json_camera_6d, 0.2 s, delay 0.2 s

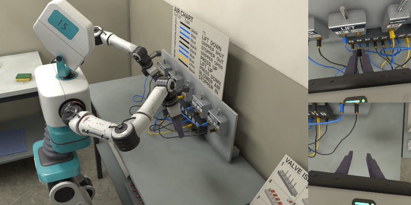R 113 130 1568, 26 78 57, 26 51 -82, 46. L 39 -96 1994, 43 63 64, 42 49 -76, 14. Base. Camera 2010, 1 -85 -52
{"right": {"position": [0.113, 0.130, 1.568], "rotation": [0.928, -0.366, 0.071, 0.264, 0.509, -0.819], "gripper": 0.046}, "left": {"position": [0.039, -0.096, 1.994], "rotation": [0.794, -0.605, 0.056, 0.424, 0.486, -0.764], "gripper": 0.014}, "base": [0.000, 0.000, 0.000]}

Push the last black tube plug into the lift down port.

{"right": {"position": [0.113, 0.130, 1.568], "rotation": [0.928, -0.366, 0.071, 0.264, 0.510, -0.818], "gripper": 0.046}, "left": {"position": [0.072, -0.093, 2.010], "rotation": [0.800, -0.599, 0.032, 0.396, 0.487, -0.778], "gripper": 0.000}, "base": [0.000, 0.000, 0.000]}
